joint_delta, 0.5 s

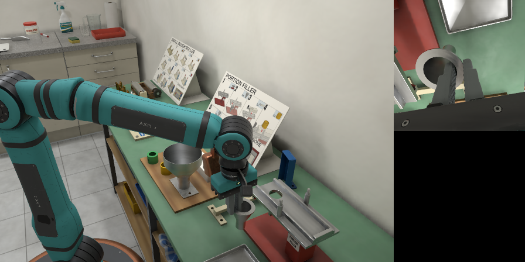R joints 12 -9 111 2 76 -126, 559 -99 146, 5 3 -100, -92 -40 -6, 12. Camera 431 -729 755, 4 86 -50, 100 -5 -1

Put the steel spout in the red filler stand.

R472537482507468528488
